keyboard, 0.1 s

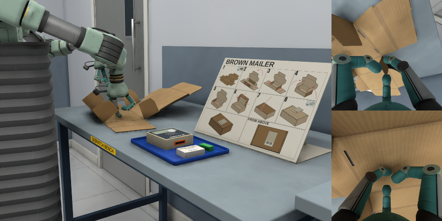R -201 314 1439, 3 99 10, 27 -10 96, 13, tips 0 5 142, 17 10 109, -17 10 108. L -284 212 1685, 26 96 -10, -36 19 91, 10, tips 0 0 147, 17 -10 108, -16 -10 108. Base. Camera 1125, 0 20 98, 100 0 0

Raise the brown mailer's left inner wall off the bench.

R> z21 L> a9 f1 w3 k1 j2
